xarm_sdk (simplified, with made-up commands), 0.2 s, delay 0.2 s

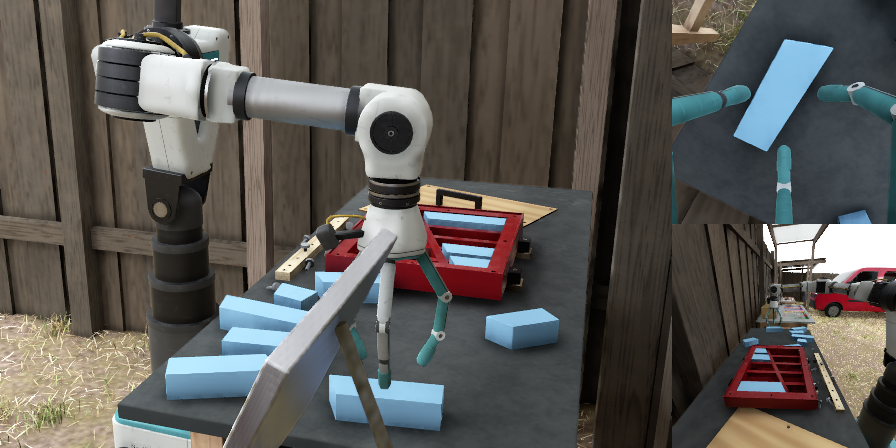R 637 -565 68, 0 0 -100, -16 99 0, 74, tips 0 -44 199, 38 22 199, -38 22 199. Base. Camera 883 -1421 521, -33 90 -30, 94 35 0
arm.set_servo_cartesian([636.6, -564.7, 68.5, 180.0, 0.0, -170.5])
arm.set_gripper_position(361)
arm.move_thumb(0.0, -43.7, 199.3)
arm.move_index(37.5, 21.9, 199.0)
arm.move_middle(-37.5, 21.7, 199.3)
base.move(0.0, 0.0, 0.0)

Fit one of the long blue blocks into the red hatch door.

arm.set_servo_cartesian([635.6, -565.1, 36.5, 180.0, 0.0, -170.5])
arm.set_gripper_position(363)
arm.move_thumb(0.0, -44.1, 199.3)
arm.move_index(37.9, 22.0, 199.1)
arm.move_middle(-37.1, 21.4, 199.3)
base.move(0.0, 0.1, 0.0)
